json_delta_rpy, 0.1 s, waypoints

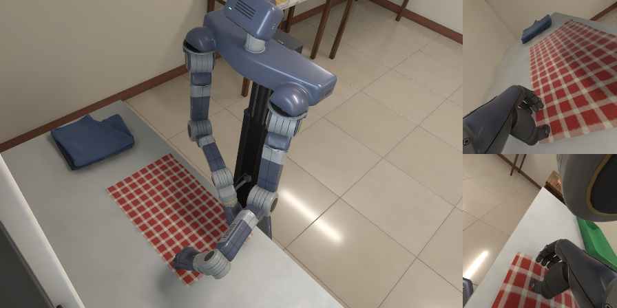R 257 246 46, 0 0 -100, 14 99 0, 35, tips 15 22 124, 21 72 126, 4 72 125, -13 73 122, -27 75 109. L 487 242 48, -5 -2 -100, -18 98 -1, 35, tips 15 -22 124, 21 -72 125, 4 -72 125, -13 -72 121, -28 -75 109. Base. Camera 873 679 1293, -51 -44 -74, -72 69 10

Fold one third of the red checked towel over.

{"right": {"position": {"x": -0.6, "y": 6.6, "z": -2.6}, "rotation": {"roll": 0.4, "pitch": -0.2, "yaw": -0.5}, "grip": 0.41, "thumb": {"thumb_x": 0.0, "thumb_y": -3.0, "thumb_z": 0.0}, "index": {"index_x": 0.0, "index_y": 2.0, "index_z": 0.0}, "middle": {"middle_x": 0.0, "middle_y": 2.0, "middle_z": 0.0}, "ring": {"ring_x": 0.0, "ring_y": 2.0, "ring_z": 0.0}, "little": {"little_x": 0.0, "little_y": 3.0, "little_z": 0.0}}, "left": {"position": {"x": -0.7, "y": 7.1, "z": -2.8}, "rotation": {"roll": -0.7, "pitch": -0.3, "yaw": 0.3}, "grip": 0.42, "thumb": {"thumb_x": 0.0, "thumb_y": 3.0, "thumb_z": 0.0}, "index": {"index_x": 0.0, "index_y": -2.0, "index_z": 0.0}, "middle": {"middle_x": 0.0, "middle_y": -1.0, "middle_z": 0.0}, "ring": {"ring_x": 0.0, "ring_y": -3.0, "ring_z": 0.0}, "little": {"little_x": 0.0, "little_y": -2.0, "little_z": 0.0}}, "base": {"forward": 0.4, "left": -0.5, "turn_left": 0.0}}
